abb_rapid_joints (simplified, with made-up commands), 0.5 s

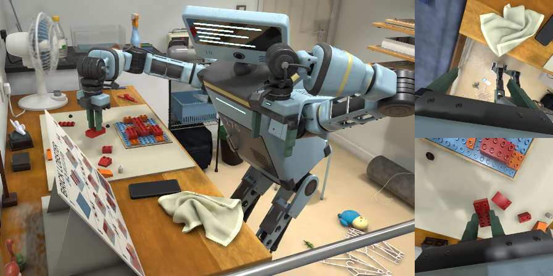R joints 134 35 -94 80 -79 97 22, 586 -220 90, 2 -1 -100, -40 91 -1, 25. L joints 37 121 22 116 131 -100 34, 333 384 227, 0 0 -100, 0 -100 0, 110. Torso joints 379. Base. Camera 973 1023 645, -52 -74 -42, -83 55 5
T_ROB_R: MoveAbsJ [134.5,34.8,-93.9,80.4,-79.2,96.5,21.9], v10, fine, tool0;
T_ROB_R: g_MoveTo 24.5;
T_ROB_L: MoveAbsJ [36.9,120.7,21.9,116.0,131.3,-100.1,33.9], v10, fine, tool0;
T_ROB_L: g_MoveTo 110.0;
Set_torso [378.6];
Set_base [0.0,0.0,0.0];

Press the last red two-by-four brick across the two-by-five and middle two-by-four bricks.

T_ROB_R: MoveAbsJ [136.1,51.3,-87.9,110.7,-74.6,100.5,0.7], v300, fine, tool0;
T_ROB_R: g_MoveTo 0.0;
Set_base [0.0,0.1,0.0];
